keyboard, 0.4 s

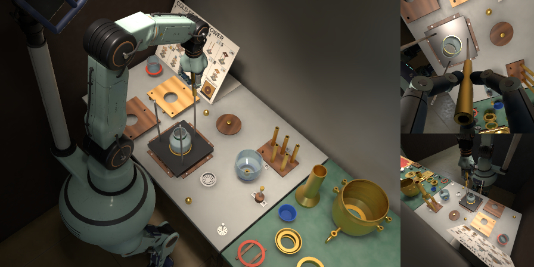R -16 1162 1005, 0 100 0, 98 0 -18, 10, tips 0 -14 146, 11 6 145, -11 6 145. Base. Camera 2256, 0 83 56, 100 -1 0

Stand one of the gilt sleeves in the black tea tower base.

> a1 f9 x10
